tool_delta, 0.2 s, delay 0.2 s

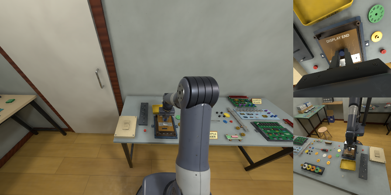R 147 636 488, 0 100 1, 100 0 -2, 17. Base. Camera 1504, 0 64 77, 100 0 0

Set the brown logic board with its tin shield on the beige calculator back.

R499495491500500500494 B500500500
